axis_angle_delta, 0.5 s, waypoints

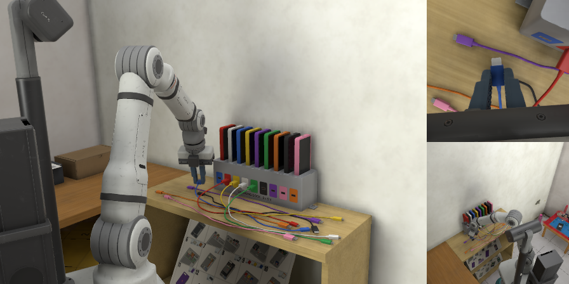R 437 365 53, 17 20 -97, 75 -66 0, 15. Camera -184 -921 532, 45 86 -24, 88 -47 -4

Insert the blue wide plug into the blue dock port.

position: 1.6 -2.0 0.5; rotation: 0.00 -0.01 -1.00 21.5; gripper: 0.0
